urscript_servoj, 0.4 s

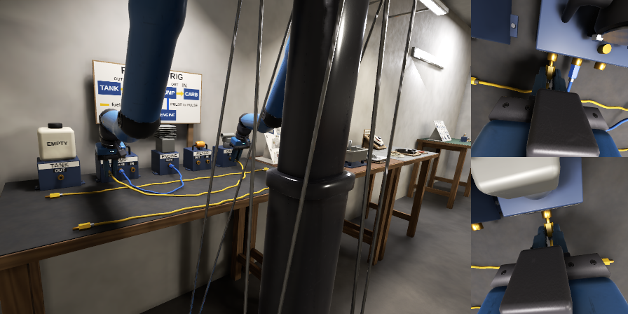R joints 20 28 60 8 -70 -22, 640 -396 915, 34 1 -94, 1 -100 0, 17. L joints 0 22 70 0 -74 0, 638 217 914, 31 0 -95, 1 -100 0, 17. Torso joints 808. Base. Camera -406 412 1206, 77 -60 -21, -60 -80 6
servoj([0.3575, 0.4918, 1.0490, 0.1321, -1.2238, -0.3906]) # right
rq_move(209) # right
servoj([0.0018, 0.3899, 1.2144, 0.0002, -1.2867, 0.0062]) # left
rq_move(209) # left
set_torso([0.808])
set_base([0.000, 0.000, 0.0000])

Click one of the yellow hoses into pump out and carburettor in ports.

servoj([0.3551, 0.5053, 1.0262, 0.1322, -1.2073, -0.3893]) # right
rq_move(255) # right
servoj([0.0012, 0.3967, 1.2031, 0.0006, -1.2726, 0.0069]) # left
rq_move(255) # left
